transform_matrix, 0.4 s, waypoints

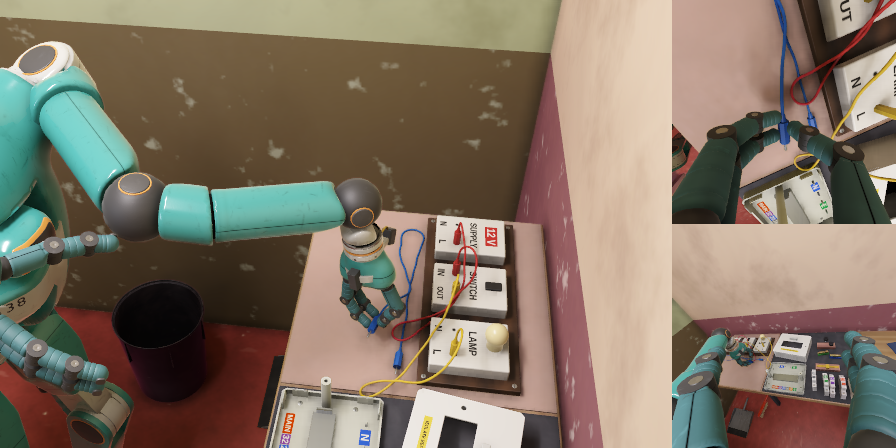R 499 -187 452, 78 53 -34, 50 -85 -17, 126, tips 0 -75 146, 12 74 147, -12 74 147. L 625 225 56, 15 1 -99, 98 -14 15, 5, tips 0 12 143, 12 -11 145, -12 -11 146. Base. Camera 905 -522 998, -31 66 -68, 91 42 0
right matrix: 0.384 0.499 0.777 0.499 0.036 -0.849 0.527 -0.187 0.922 -0.175 -0.344 0.452; gripper: 0.126; thumb: 0.000 -0.075 0.146; index: 0.012 0.074 0.147; middle: -0.012 0.074 0.147
left matrix: 0.140 0.978 0.155 0.625 0.989 -0.144 0.014 0.225 0.036 0.151 -0.988 0.056; gripper: 0.005; thumb: 0.000 0.012 0.143; index: 0.012 -0.011 0.145; middle: -0.012 -0.011 0.146
base: 0.000 0.000 0.000

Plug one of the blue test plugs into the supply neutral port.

right matrix: 0.385 0.499 0.777 0.500 0.036 -0.849 0.527 -0.187 0.922 -0.175 -0.345 0.451
left matrix: 0.318 0.871 0.374 0.623 0.940 -0.341 -0.003 0.269 0.125 0.352 -0.928 0.077; gripper: 0.000; thumb: 0.000 0.003 0.140; index: 0.012 -0.004 0.143; middle: -0.012 -0.002 0.142
